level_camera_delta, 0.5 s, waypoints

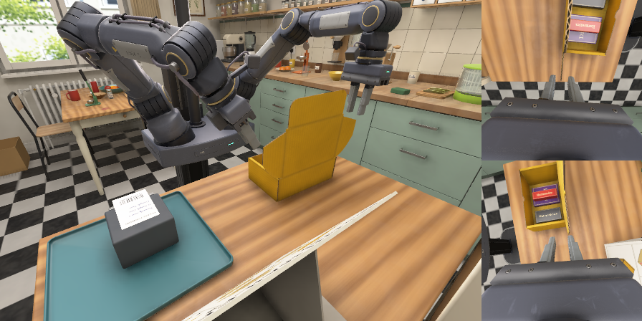R 18 216 481, 46 85 25, 46 2 -89, 24. L 324 198 645, -6 100 -3, -51 0 86, 24. Base. Camera 419, -1 49 87, 100 2 0

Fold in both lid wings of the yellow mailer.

R511504489499493498500 L500500500499500501500 B500500500
